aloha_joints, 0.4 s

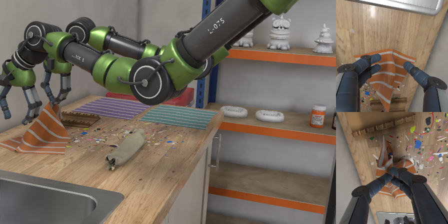R joints -14 40 67 -10 -62 -166, 770 -77 1026, 11 1 -99, -99 -1 -11, 0, tips 0 -8 146, 12 3 148, -12 4 147. L joints -12 40 67 -12 -62 -164, 770 101 1018, 9 0 -100, 99 5 9, 44, tips 0 31 146, 12 -29 147, -12 -29 147. Torso joints 697. Base. Camera 86 950 1330, 28 -92 -27, -95 -30 5
[-0.206, 0.695, 1.165, -0.203, -1.091, -2.862, 0.35, 0.000, 0.031, 0.146, 0.012, -0.029, 0.147, -0.012, -0.029, 0.147, -0.236, 0.700, 1.176, -0.182, -1.088, -2.894, 0.00, 0.000, -0.008, 0.146, 0.012, 0.003, 0.148, -0.012, 0.004, 0.147, 0.697, 0.000, 0.000, 0.000]

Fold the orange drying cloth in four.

[-0.234, 0.740, 1.001, -0.239, -1.052, -2.783, 0.37, 0.000, 0.032, 0.146, 0.012, -0.031, 0.147, -0.012, -0.031, 0.147, -0.224, 0.713, 1.102, -0.162, -1.078, -2.901, 0.00, 0.000, 0.011, 0.136, 0.012, -0.013, 0.140, -0.012, -0.012, 0.139, 0.697, 0.000, 0.000, 0.000]
